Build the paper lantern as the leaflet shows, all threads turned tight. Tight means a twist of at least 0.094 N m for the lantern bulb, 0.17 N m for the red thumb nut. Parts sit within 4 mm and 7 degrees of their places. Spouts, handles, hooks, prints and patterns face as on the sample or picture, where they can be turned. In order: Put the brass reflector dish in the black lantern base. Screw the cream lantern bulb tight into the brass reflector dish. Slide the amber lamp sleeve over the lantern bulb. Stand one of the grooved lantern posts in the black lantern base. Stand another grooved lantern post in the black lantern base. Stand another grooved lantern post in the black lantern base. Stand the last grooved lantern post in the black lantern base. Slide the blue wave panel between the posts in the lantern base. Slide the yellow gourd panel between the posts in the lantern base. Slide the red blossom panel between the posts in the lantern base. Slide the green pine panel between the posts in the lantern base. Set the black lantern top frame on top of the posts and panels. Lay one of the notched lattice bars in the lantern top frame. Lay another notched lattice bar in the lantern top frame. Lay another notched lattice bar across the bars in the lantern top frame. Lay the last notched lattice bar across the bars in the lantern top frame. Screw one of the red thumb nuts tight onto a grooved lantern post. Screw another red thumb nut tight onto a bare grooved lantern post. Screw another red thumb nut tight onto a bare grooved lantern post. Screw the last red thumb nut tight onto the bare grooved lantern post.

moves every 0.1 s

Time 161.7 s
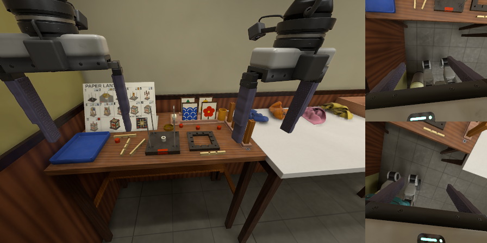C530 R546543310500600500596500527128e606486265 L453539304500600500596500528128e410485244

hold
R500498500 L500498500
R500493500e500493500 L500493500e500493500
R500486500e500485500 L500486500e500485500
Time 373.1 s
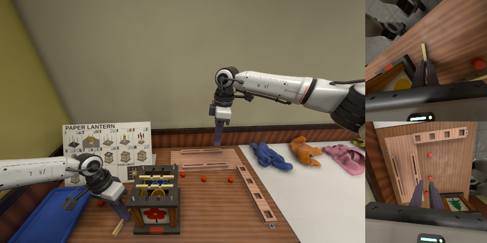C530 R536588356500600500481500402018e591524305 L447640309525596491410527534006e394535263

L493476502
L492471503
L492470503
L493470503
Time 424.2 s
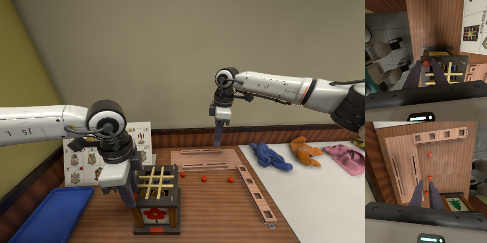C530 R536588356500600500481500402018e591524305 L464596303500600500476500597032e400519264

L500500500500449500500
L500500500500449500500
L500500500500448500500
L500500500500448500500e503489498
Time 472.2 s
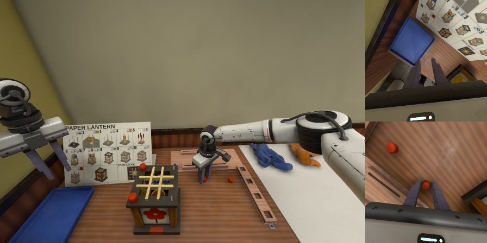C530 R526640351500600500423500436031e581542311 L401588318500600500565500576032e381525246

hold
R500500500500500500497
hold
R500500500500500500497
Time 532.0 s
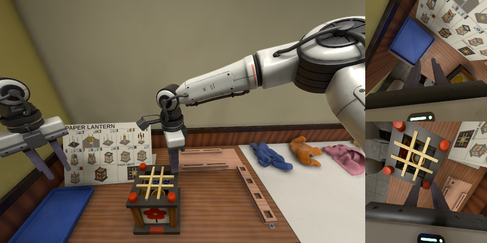C530 R492596331499600500476500597033e557502304 L401588318500600500565500576032e381525246

hold
hold
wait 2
R500500500500477500500
R500500500500454499500
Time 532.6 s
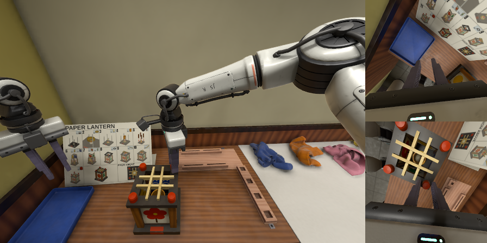C530 R492596331499600500463500593031e558503304 L401588318500600500565500576032e381525246

R500500501500446499500
R500500500500445500500e505509505
R500500500500445501500
R500500500500445500500
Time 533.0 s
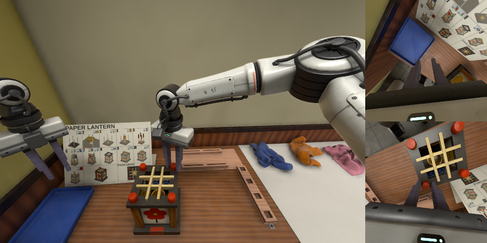C530 R492596331500600500406500534031e560508307 L401588318500600500565500576032e381525246

R500500500500445500500
R500500500500446500500
R500500500500446500500
R500500500500445500500e503506502
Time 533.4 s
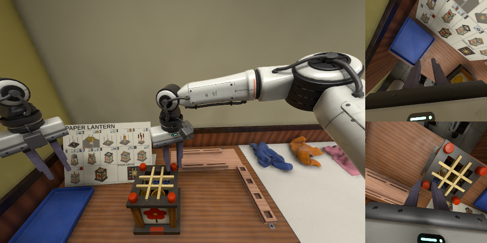C530 R492596331500600500412500453031e562514309 L401588318500600500565500576032e381525246

R500500500500445500500
R500500500500445500500
R500500500500445500500
R500500500500445500500
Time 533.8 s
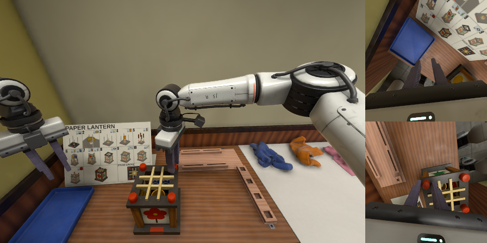C530 R492596331500600500477500403031e563517310 L401588318500600500565500576032e381525246

R500500500500445500500
R500500500500446500500e502505501
R500500500500446500500
R500500500500445500500
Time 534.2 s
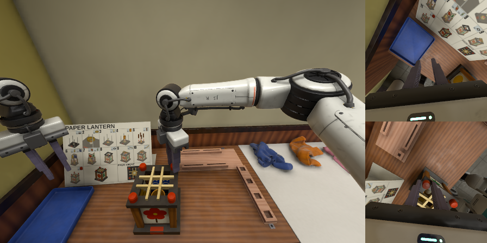C530 R492595331500600500557500418031e564520311 L401588318500600500565500576032e381525246

R500500500500445500500
R500500500500445500500e500503501
R500500500500445500500
R500500499500445500500
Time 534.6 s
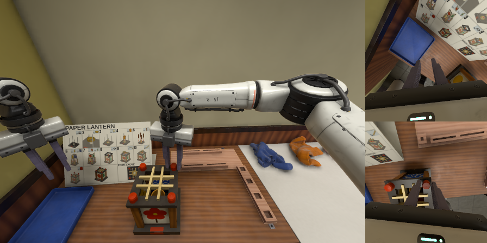C530 R492595331500600500599500489031e564523311 L401588318500600500565500576032e381525246

R500500500500445500500
R500500500500448500496
R500500500500464499500
R500500500500480499500
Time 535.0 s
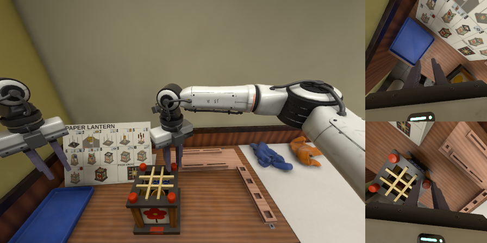C530 R492595331500600500582500558031e564526312 L401588318500600500565500576032e381525246

R500500500500491500500
R500500500500498500496
hold
R500500500500500500496
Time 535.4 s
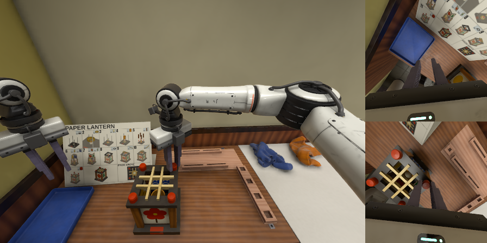C530 R492595331500600500577500564024e564526312 L401588318500600500565500576032e381525246

hold
R500500500500500500496
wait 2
R500500500500524500500e500495499
R500500500500547500500
R500500500500554500500
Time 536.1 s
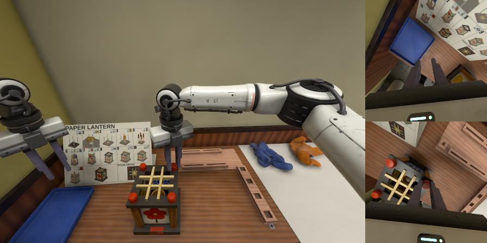C530 R492596331500600500594500533023e564524312 L401588318500600500565500576032e381525246

R500500500500555500500
R500500500500555500500e499491498
R500500500500555500500
R500500500500555500500
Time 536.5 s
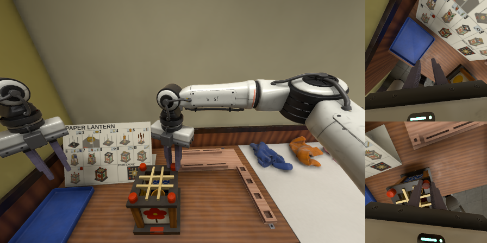C530 R492596331500600500587500452023e564521311 L401588318500600500565500576032e381525246

R500500500500554500500
R499500500500554500500
R499500500500555500500
R500500500500555500500e496491498
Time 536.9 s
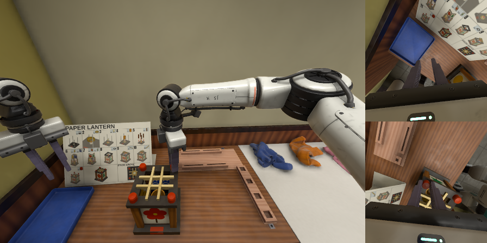C530 R492596331500600500522500403023e564519311 L401588318500600500565500576032e381525246

R500500500500555500500
R500500500500555500500
R499500500500555500500
R499500500500555500500e496491497
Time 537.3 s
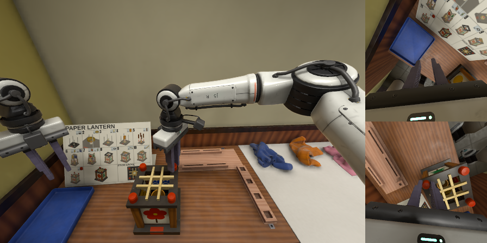C530 R492596331500600500442500419023e563516309 L401588318500600500565500576032e381525246

R500500500500555500500
R500500500500555500500
R500500500500555500500e495489496
R499500500500555500500
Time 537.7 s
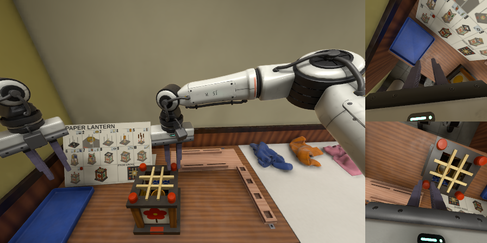C530 R492596331500600500401500490023e561511308 L401588318500600499565500576032e381525246

R500500500500555500500
R500500500500554500500
R500500500500554500500e494488494
R500500500500555500500
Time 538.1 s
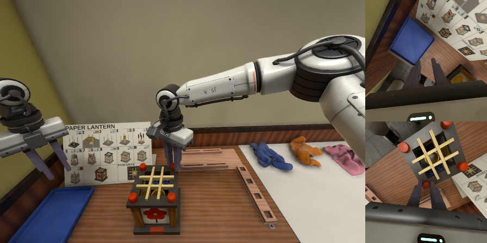C530 R492596331500600500426500567023e559506306 L401588318500600499565500576032e381525246

R500500500500552500510
R500500500500537500508
R500500500500520500500
R500500500500509500500
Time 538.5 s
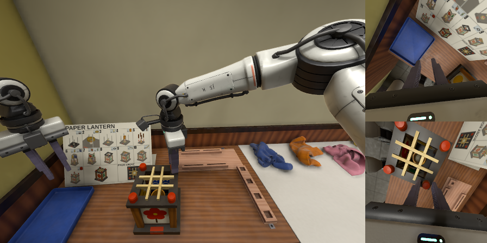C530 R492596331500600500475500597033e557503304 L401588318500600500565500576032e381525246

hold
hold
hold
hold
R500500500500476500500
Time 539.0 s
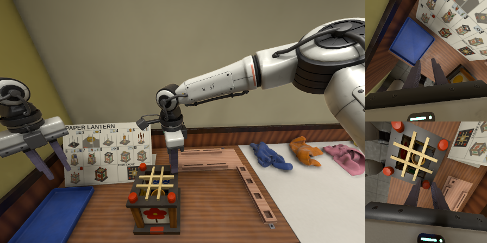C530 R492596331500600500472500596031e557503304 L401588318500600500565500576032e381525246

R500500500500453500500
R500501501500445500500
R500501500500443500500
R500500500500442500500e505509504
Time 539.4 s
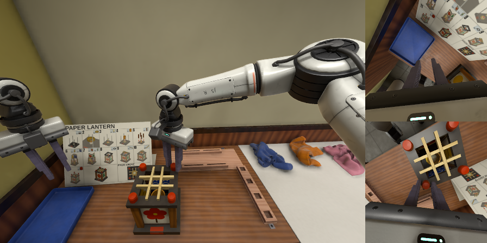C530 R492596331500600500409500542031e560508307 L401588318500600500565500576032e381525246

R500500500500442500500
R500500500500443500500
R500500500500443500500
R500500500500442500500
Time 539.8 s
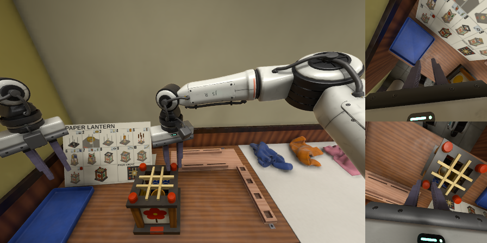C530 R492596331500600500410500456031e562513308 L401588318500600500565500576032e381525246

R500500500500442500500e503507503
R500500500500443500500
R500500499500443500500
R500500500500442500500
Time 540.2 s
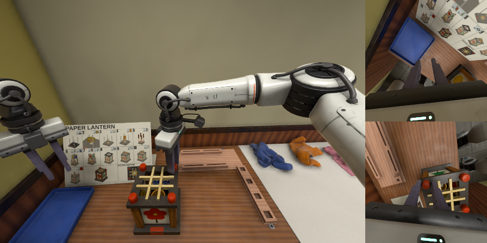C530 R492596331500600500478500403031e563517310 L401588318500600500565500576032e381525246

R500500500500442500500
R500500500500443500500e502505501
R500501500500443500500
R500500500500442500500
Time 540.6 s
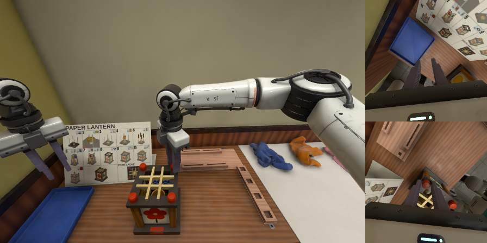C530 R492596331500600501561501421031e564520311 L401588318500600500565500576032e381525246

R500500500499442500500
R500500500500442500500
R500500500500446500496e500504501
R500500500500462500500
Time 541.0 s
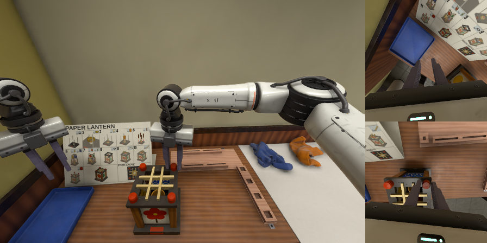C530 R492596331500600500600500492031e564523312 L401588318500600500565500576032e381525246

R500500500500479500500
R500500500500491500500
hold
R500500500500500500496
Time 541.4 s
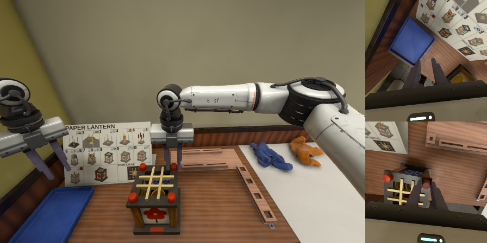C530 R492596331500600500600500504024e564524312 L401588318500600500565500576032e381525246

hold
R500500500500500500496
hold
R500500500500500500496
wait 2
R500500500500523500500
R500500500500547500500
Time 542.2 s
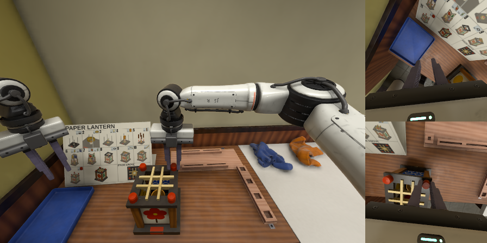C530 R492596331499600500599501490023e565524312 L401588318500600500565500576032e381525246

R500500500500556499500e497492498
R500500500500557499500
R500500500500558500500
R500500500500558500500
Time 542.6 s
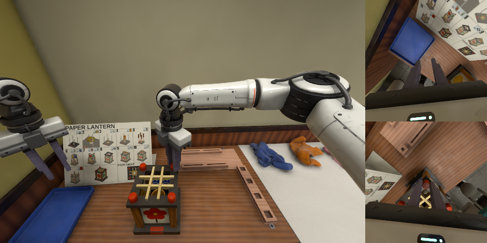C530 R492596331500600500556500417023e564520311 L401588318500600500565500576032e381525246

R500500500500558500500e498491498
R500500500500558500500
R500501500500557500500
R500501500500557500500
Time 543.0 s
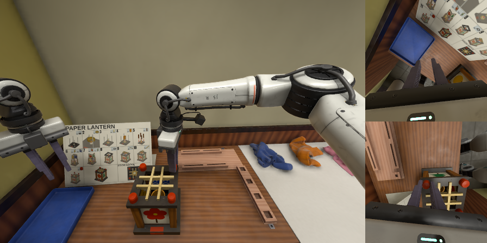C530 R492596331500600500471500404023e563517310 L401588318500600500565500576032e381525246

R500501500500558500500e497489496
R500501500500558500500
R500501500500558500500
R500501500500558500500
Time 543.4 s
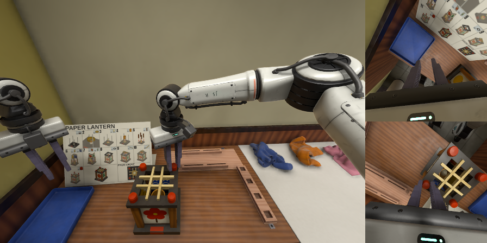C530 R492596331500600500407500462023e562513309 L401588318500600500565500576032e381525246

R500501500500558500500
R500501500500556500500e495488495
R500501500500544500500
R500500500500531500500
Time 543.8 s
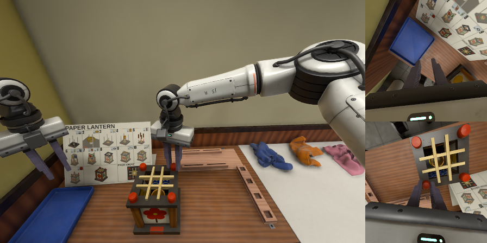C530 R492596331500600500408500539024e560508307 L401588318500600500565500576032e381525246

R500500500500521500500
R500500500500514500500
R500500500500507500500
hold
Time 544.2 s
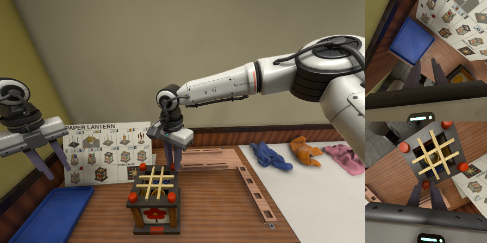C530 R492596331500600500419500559024e560507306 L401588318500600500565500576032e381525246

hold
R500501500500501500490
R500501500500503500500
R500501500500505500500
R500501501500509500500
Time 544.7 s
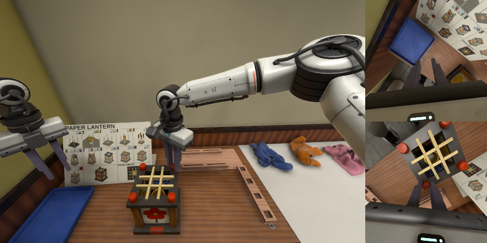C530 R492596331500600500421500562023e560507306 L401588318500600500565500576032e381525246

R500501501500517500500
R500501500500521500500
R500501500500514500500
R500501500500505500500
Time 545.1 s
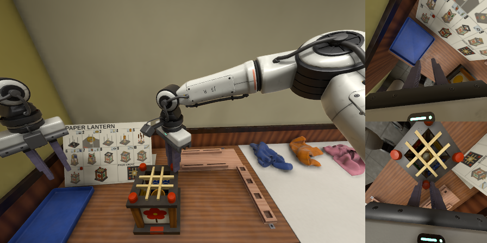C530 R492596331500600500438500578023e559506305 L401588318500600500565500576032e381525246

hold
hold
R500501500500502500500
R500501500500503500500
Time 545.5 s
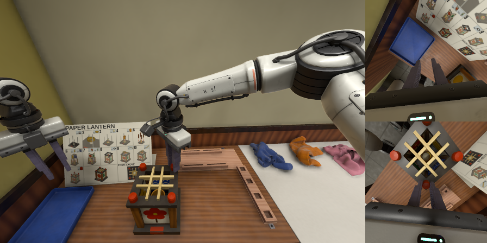C530 R492596331500600500439500579022e559506305 L401588318500600500565500576032e381525246

R500501500500505500500
R500501500500509500500
R500501500500517500500
R500501500500523500500
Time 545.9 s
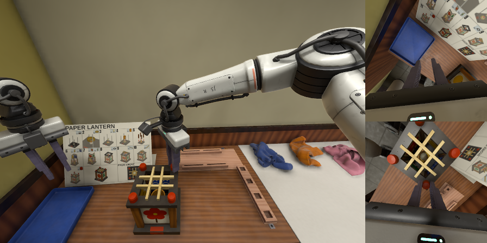C530 R492596331500600500451500587022e558505305 L401588318500600500565500576032e381525246

R500501500500516500500
hold
hold
R500501500499502500510
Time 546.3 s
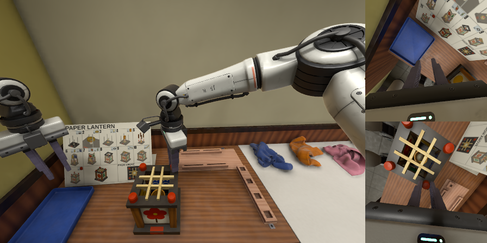C530 R492596331500600500463499593022e558504305 L401588318500600500565500576032e381525246

R500500500
R500500500500501500500
hold
hold
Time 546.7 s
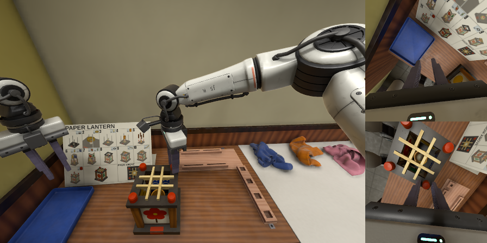C530 R492596331500600500464500593032e558504305 L401588318500600500565500576032e381525246

hold
R501487501
R505475502500500500528
R521476507
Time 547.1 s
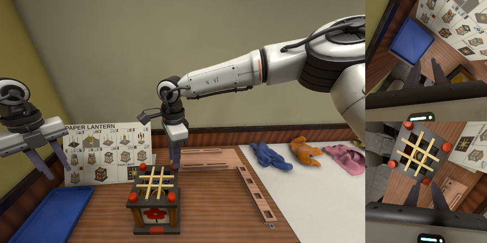C530 R494589332500600500464500593032e560502303 L401588318500600500565500576032e381525246

R538484513
R546488517
R546490517
R538492514e530506497
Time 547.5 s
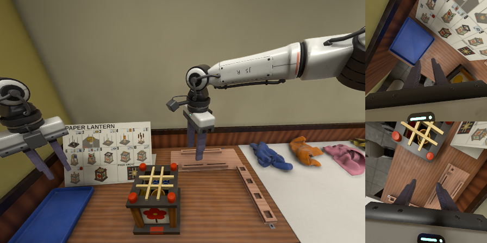C530 R513584339499600500465500594060e575501301 L401588318500600500565500576032e381525246

R529495510e523508499
R516498506
hold
hold
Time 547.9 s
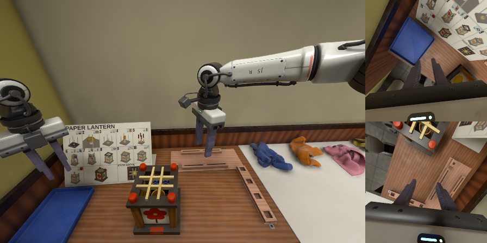C530 R519583341500600500464500593060e582504301 L401588318500600500565500576032e381525246

hold
hold
hold
hold
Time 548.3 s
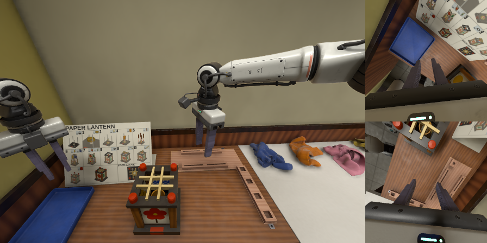C530 R519583341500600500465500594060e581504301 L401588318500600500565500576032e381525246

hold
hold
hold
hold
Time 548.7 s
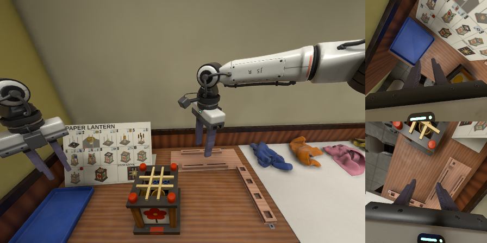C530 R519583341500600500465500594060e581504301 L401588318500600500565500576032e381525246

done
